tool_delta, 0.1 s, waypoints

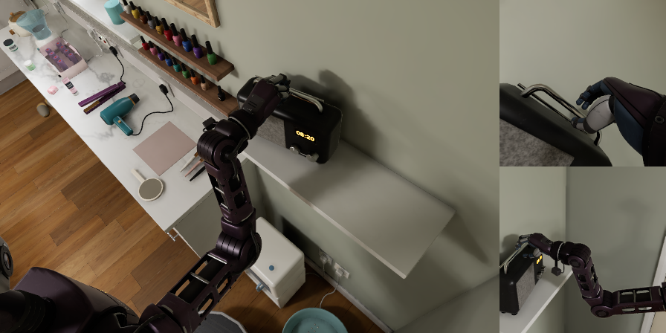R -7 523 529, 56 57 60, 39 -82 42, 23, tips 12 21 104, 20 56 106, 5 57 105, -9 34 55, -18 33 50. Camera 711, -12 83 54, 99 14 0

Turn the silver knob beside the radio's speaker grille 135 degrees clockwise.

R494467451493493479499t500500500i500501500m500500500r500500500l501500500
